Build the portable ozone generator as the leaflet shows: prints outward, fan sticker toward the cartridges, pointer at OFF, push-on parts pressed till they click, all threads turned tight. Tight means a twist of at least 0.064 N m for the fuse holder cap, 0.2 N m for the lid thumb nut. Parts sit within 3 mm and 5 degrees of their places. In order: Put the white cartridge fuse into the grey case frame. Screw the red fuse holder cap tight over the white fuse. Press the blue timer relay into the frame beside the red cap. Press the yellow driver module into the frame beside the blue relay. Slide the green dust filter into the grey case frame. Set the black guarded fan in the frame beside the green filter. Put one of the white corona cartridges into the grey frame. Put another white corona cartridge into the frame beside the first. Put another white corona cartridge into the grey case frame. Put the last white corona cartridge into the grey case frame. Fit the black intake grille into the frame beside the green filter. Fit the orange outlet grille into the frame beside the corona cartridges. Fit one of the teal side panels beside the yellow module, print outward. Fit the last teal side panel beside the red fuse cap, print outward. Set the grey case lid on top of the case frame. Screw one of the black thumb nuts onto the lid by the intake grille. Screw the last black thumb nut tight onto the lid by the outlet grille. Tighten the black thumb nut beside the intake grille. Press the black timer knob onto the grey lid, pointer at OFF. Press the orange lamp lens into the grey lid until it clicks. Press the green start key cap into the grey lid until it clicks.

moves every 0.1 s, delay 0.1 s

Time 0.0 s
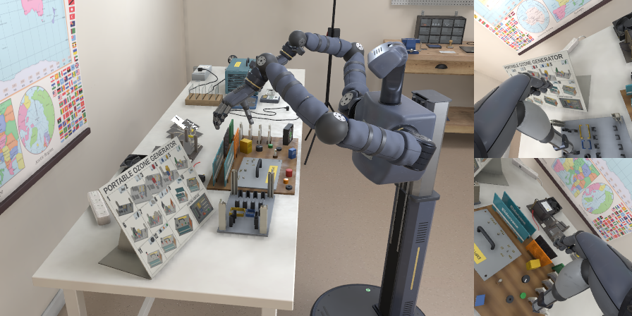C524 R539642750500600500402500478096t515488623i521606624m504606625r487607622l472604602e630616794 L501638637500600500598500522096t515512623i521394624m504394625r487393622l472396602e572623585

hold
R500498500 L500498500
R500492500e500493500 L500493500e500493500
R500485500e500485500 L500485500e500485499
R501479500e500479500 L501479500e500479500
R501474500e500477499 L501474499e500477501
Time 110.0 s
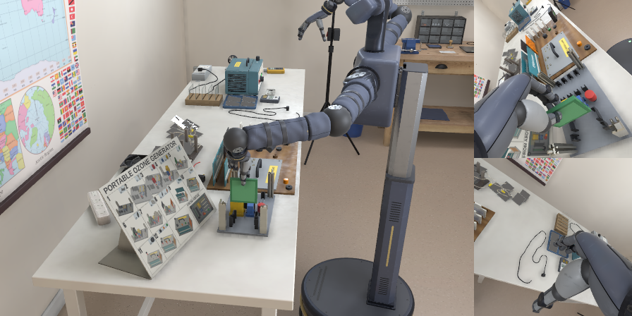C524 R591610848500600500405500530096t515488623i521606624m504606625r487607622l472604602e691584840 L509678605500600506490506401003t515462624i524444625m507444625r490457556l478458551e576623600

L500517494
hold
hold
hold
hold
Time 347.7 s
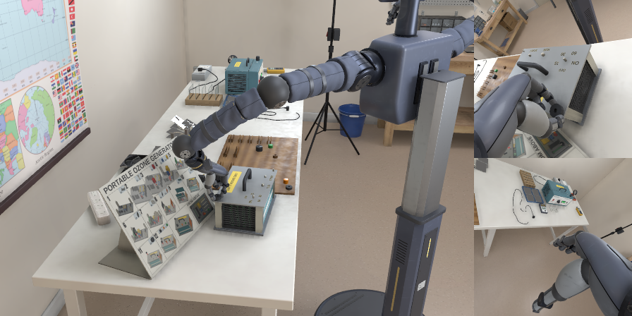C524 R677584794500600500439500579096t515488623i521606624m504606625r487607622l472604602e755559732 L487688602500600500420500440008t517469624i516436625m506456572r490460563l479461557e529597590

Lm500500497
L500501499500502501500m500500497r500500497l500500498
L500501500500514501500m500500497r500500497l500500498
L500501500500524500500
L500501499500519500500m500500497r499499497l500499498
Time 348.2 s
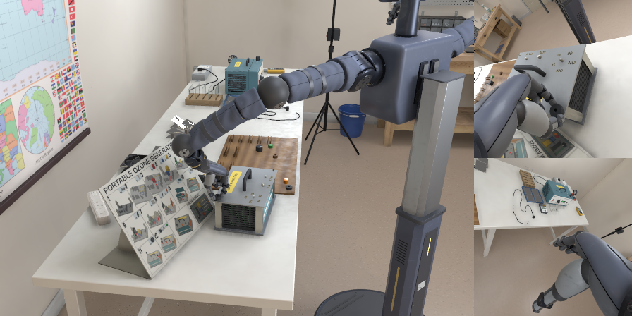C524 R677584794500600500439500579096t515488623i521606624m504606625r487607622l472604602e755559732 L487688602499600501413500451008t519469624i515436625m507456567r491460559l479460554e529598591

hold
L499500502t499464482m500500497l500499498
hold
Lt498473488i505529486m500499499r500499499
L498500503500500500500t499490497i502510497m500500501r500499500l500500501
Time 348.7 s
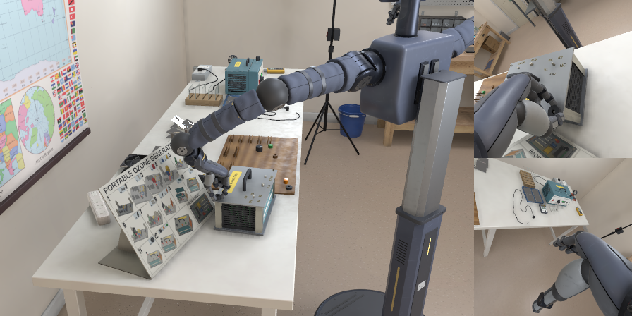C524 R677584794500600500438500579096t515488623i521606624m504606625r487607622l472604602e755559732 L488688601500600500408500461005t519467623i516438625m507456563r490459557l478459551e529599592

Lt500501500i500499500r500500501
Lt500502500i499498500
Lt500503500i499497500r500501500
Lt499503500i499496500
Lt497509500i499492500m500500505r500500503l500500502
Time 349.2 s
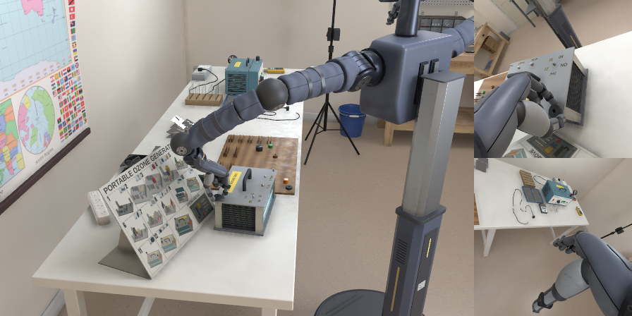C524 R677584794500600500439500579096t515488623i521606624m504606625r487607622l472604602e755559732 L487688601500600500408500461010t520471624i516434625m507456564r490459557l478459552e529600592

Lt495509500i499491500m500500506r500500504l500500503
Lt496506500i499492500m500501507l501502505
Li500494500m500500505l500501503
Lt499500501r500500502
Lm499499502r500500502l500500502
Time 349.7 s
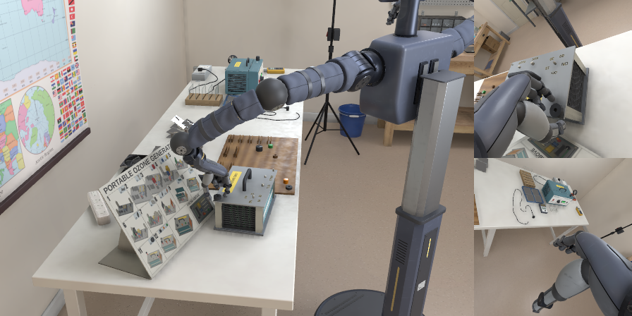C524 R677584794500600500439500579096t515488623i521606624m504606625r487607622l472604602e755559732 L487688602500600500408500461023t515479624i515424625m507457572r490460561l478461557e528600592

Li500500501l501501503
Lt500499500i500501501r500500502
Lm500500501r500500502
Li500502500r500500502
Li500502500r500500502
L500500500i500503500
L500493500
L500483500i500503499
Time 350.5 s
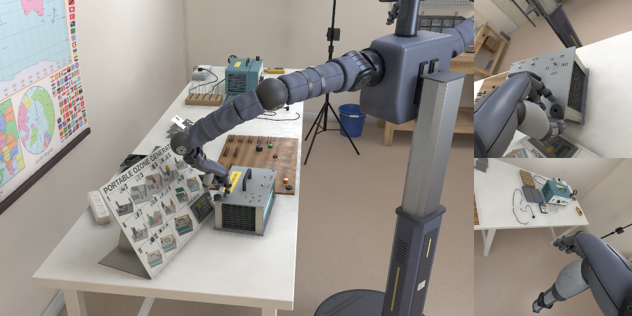C524 R677584794500600500439500579096t515488623i521606624m504606625r487607622l472604602e755559732 L487688602500600500408500461022t515478624i515426626m506456574r490460566l479461560e529600592

L500469500i500502499
L501458500
L501451500i500501500
L501449500
L500449500
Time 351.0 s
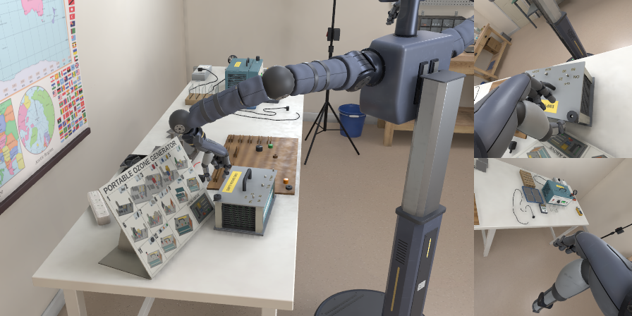C524 R677584794500600500439500579096t515488623i521606624m504606625r487607622l472604602e755559732 L487668602499600500408500461021t515478624i515428625m506456574r490460566l479461560e532589587

L500449500
L500452500
L500457500
L500468500
L500479500
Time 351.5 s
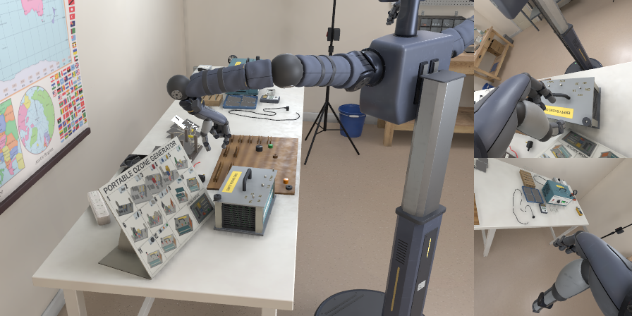C524 R677584794500600500439500579096t515488623i521606624m504606625r487607622l472604602e755559732 L487642602499600500408500461021t515478624i515428625m506456574r490460566l479461560e537580583

L500490500
hold
L499500500
hold
hold
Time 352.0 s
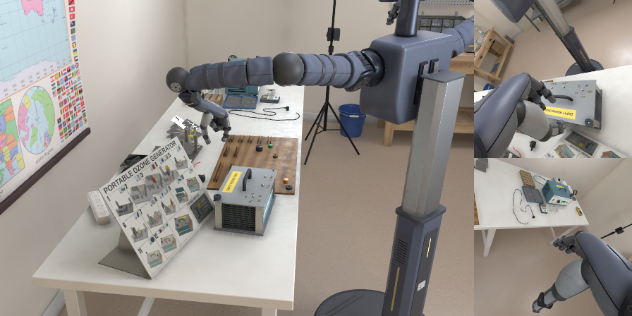C524 R677584794500600500439500579096t515488623i521606624m504606625r487607622l472604602e755559732 L487638602500600501408500461021t515478624i515428625m506456574r490460566l479461560e538579583

B500500494
B500500484
B500500471
R502500500 B500500460
L501499502 B500500449
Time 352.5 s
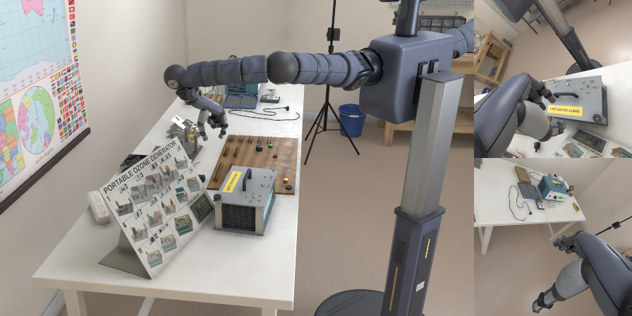C524 R685584792500600500443500582096t515488623i521606624m504606625r487607622l472604602e758559727 L484638611500600501406500466021t515478624i515428625m506456574r490460566l479461560e535579588

L501499502 B500500440
B500500433
R501500500 L500500501 B500500428
B500500424
B500500422
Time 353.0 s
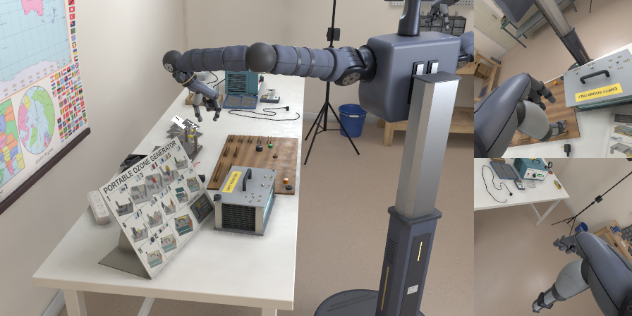C524 R716584781500600500465500594096t515488623i521606624m504606625r487607622l472604602e771559701 L477638654500600501401500490021t515478624i515428625m506456574r490460566l479461560e521579616

B500500422
R501500500 B500500423
B500500426
B500500431
B500500439
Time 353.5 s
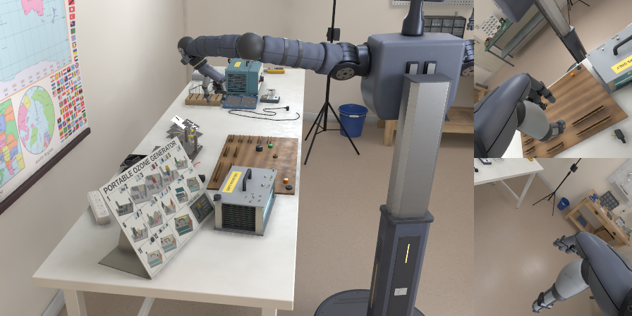C524 R747584757500600500492500600096t515488623i521606624m504606625r487607622l472604602e778559665 L483638703500600500402500518021t515478624i515428625m506456574r490460566l479461560e514579655

B500500447
R499500500 B500500457
L499500499 B500500467
R499500501 B500500479
L499500499
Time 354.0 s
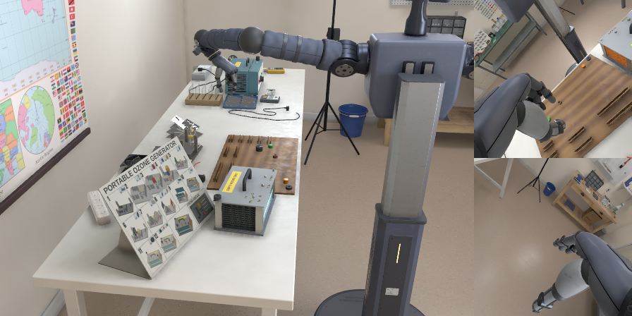C524 R762584740500600500509500600096t515488623i521606624m504606625r487607622l472604602e776559642 L492638731500600500406500535021t515478624i515428625m506456574r490460566l479461560e516579681

R499499501 L499500498 B504500499
B513500501
B523500501
B533500501
R501503507 B542500501
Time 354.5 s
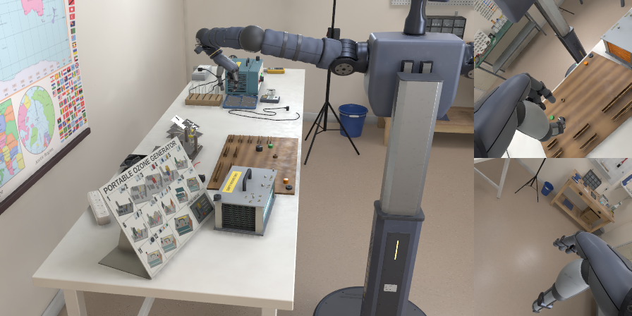C524 R763584745500600501510499599096t515488623i521606624m504606625r487607622l472604602e777559645 L493638737500600501406500535021t515478624i515428625m506456574r490460566l479461560e517579688

B550500501
B557500501
B562500501
B566500500
B568500500
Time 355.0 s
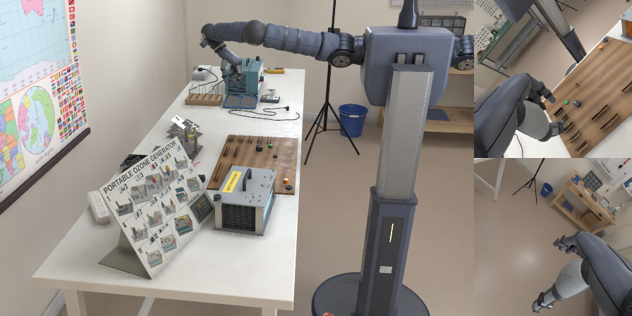C524 R766584775500600500510500600096t515488623i521606624m504606625r487607622l472604602e779559673 L496638767500600501406500535021t515478624i515428625m506456574r490460566l479461560e519579715

B569500500
B568500501
B565500501
B561500500
B556500500
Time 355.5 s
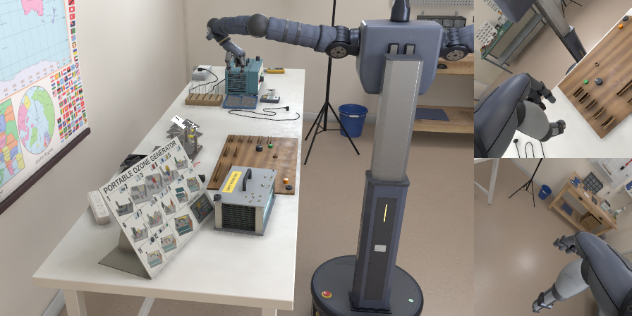C524 R770585813500600500510500600096t515488623i521606624m504606625r487607622l472604602e783559709 L500638803500600500406500535021t515478624i515428625m506456574r490460566l479461560e523579751

B549500500
B541500500
B532500500
B522500500
B511500500
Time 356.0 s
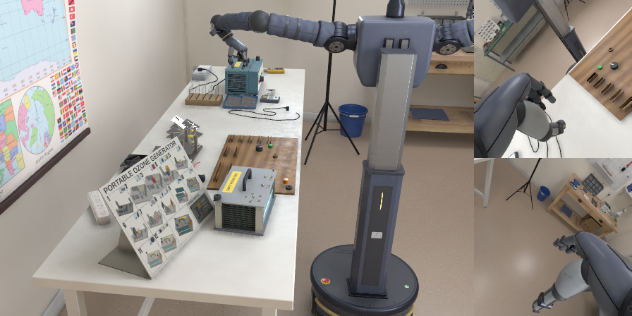C524 R772585836500600499510501600096t515488623i521606624m504606625r487607622l472604602e786559734 L502638826500600500406500535021t515478624i515428625m506456574r490460566l479461560e525579775

B503500502
B500500507
B500500515
B500500523
R500501504 L499501502 B500500530
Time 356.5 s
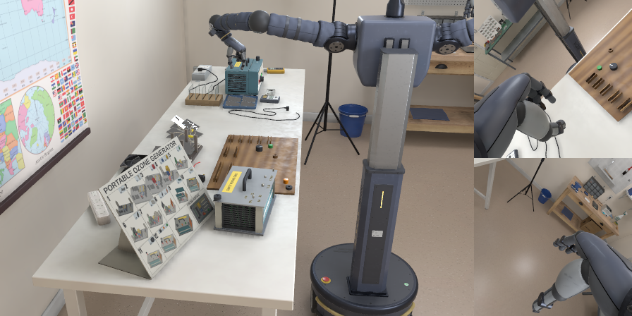C524 R770584839500600500507500600096t515488623i521606624m504606625r487607622l472604602e786559739 L500638821500600501405500532021t515478624i515428625m506456574r490460566l479461560e525579775

B500500537
R499500501 B500500545
B500500552
R499499498 L500500497 B499500558
B499500563
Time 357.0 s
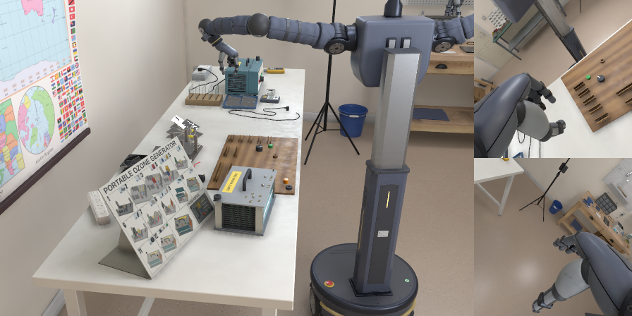C524 R754584856500600500491500600096t515488623i521606624m504606625r487607622l472604602e787559758 L491638795500600500401500517021t515478624i515428625m506456574r490460566l479461560e524579755

B500500568
B501500572
L500500500 B500500576
R499500501 B500500579
B500500582
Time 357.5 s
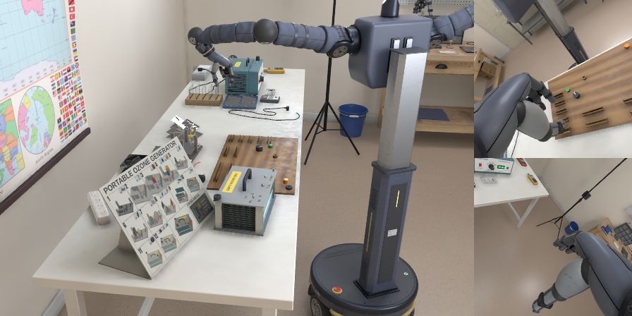C524 R725585878500600500465500594096t515488623i521606624m504606625r487607622l472604602e783559791 L487638749500600500401500490021t515478624i515428625m506456574r490460566l479461560e529579720

B500500583
B500500584
B500500585
B500500584
B500500583
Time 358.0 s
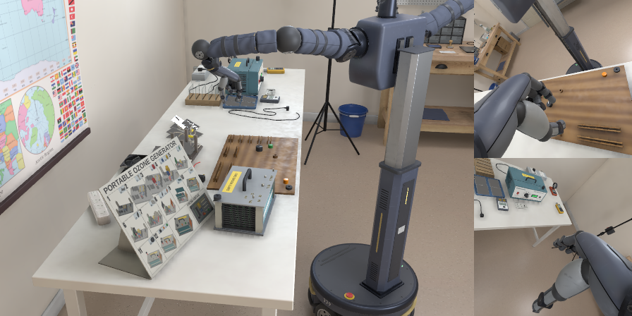C524 R684584891500600500437500578096t515488623i521606624m504606625r487607622l472604602e766558827 L498638695500600501409500460021t515478624i515428625m506456574r490460566l479461560e547578681

B500500581
B500500578
B500500574
R501500500 B500500570
L500499501 B500500565
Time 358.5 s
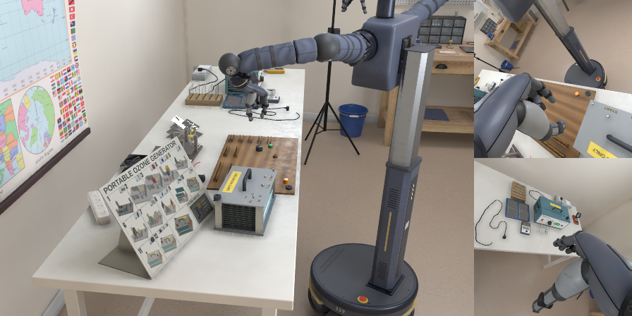C524 R644584892500600500418500557096t515488623i521606624m504606625r487607622l472604602e741558854 L523638650500600501424500435021t515478624i515428625m506456574r490460566l479461560e574578651

B500500559
B500500554
B500500548
R501500500 B500500541
L499500501 B500500533
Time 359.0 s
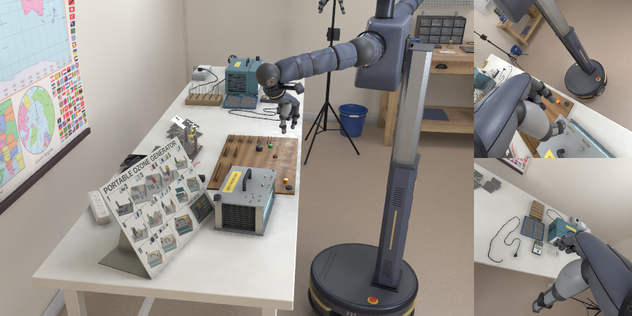C524 R617584885500600500408500538096t515488623i521606624m504606625r487607622l472604602e718559869 L547638624499600500439500421021t515478624i515428625m506456574r490460566l479461560e599579634

R501500501 B500500526
B500500518
B500500510
R501500501 L499500501
hold
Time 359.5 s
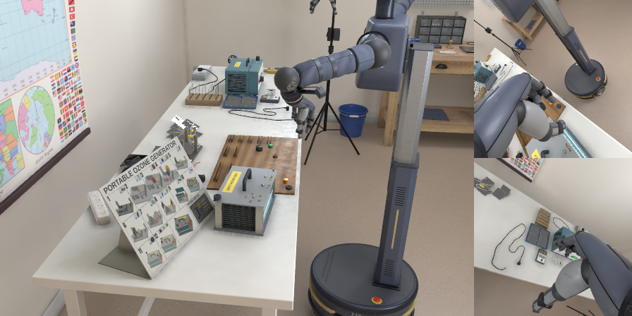C524 R608584882500600500405500532096t515488623i521606624m504606625r487607622l472604602e708559874 L557638617499600500445500416021t515478624i515428625m506456574r490460566l479461560e609579629

hold
hold
L500499507500497500500
L499499515500493500500
L498503524500488500500
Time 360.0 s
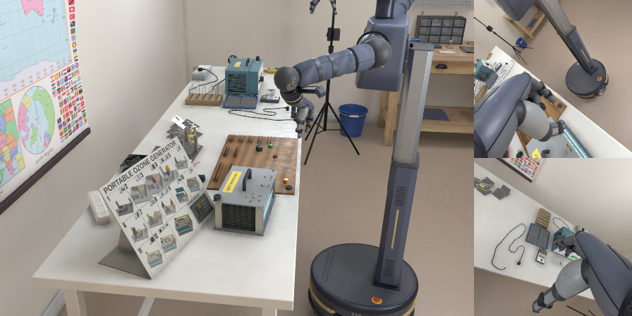C524 R608584882500600500405500532096t515488623i521606624m504606625r487607622l472604602e708559874 L556638619500600500448500415021t515478624i515428625m506456574r490460566l479461560e610578629

L498508530500484500500
L498512532500481500500
L498514531501480500500
L498516528501480501500
L499517526501480501500
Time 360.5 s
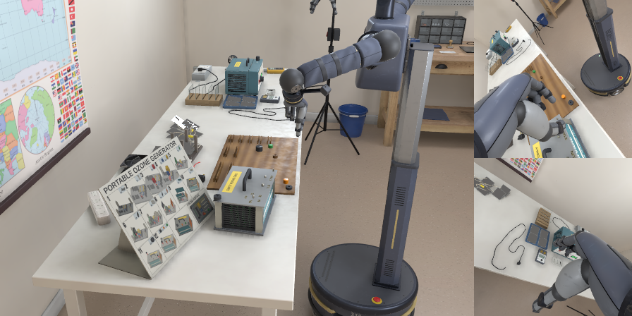C524 R608584882500600500405500532096t515488623i521606624m504606625r487607622l472604602e708559874 L555644635500600500476500403021t515478624i515428625m506456574r490460566l479461560e616573629

L499517524500480500500
R500500500 L499517524500480500500
L498518523500480501500
L498519521501481501500
L499520520501481501500
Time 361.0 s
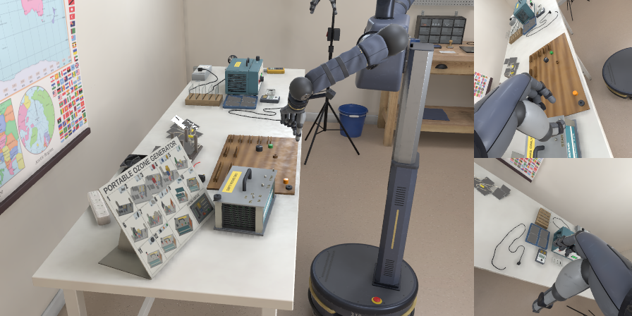C524 R608584882500600500405500532096t515488623i521606624m504606625r487607622l472604602e708559874 L554654647500600499513499401021t515478624i515428625m506456574r490460566l479461560e621568630

L499521519500480500500
L499521518500480500500e504500500
L499522517500481501500
L499523516500481501500
L499524515500481500500
